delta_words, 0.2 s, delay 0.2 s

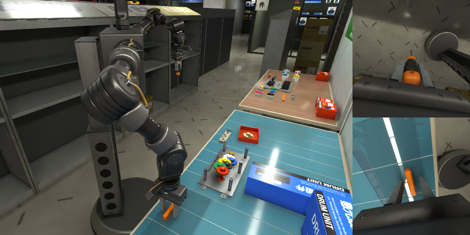R -14 641 531, 0 100 0, -86 0 51, 41. L 19 370 1524, 0 100 0, -54 0 -84, 33. Base. Camera 661, 1 45 89, 100 -2 0

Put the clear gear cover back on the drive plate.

R left 1 down 3 tipaway 0 L right 0 close 31 B500500500
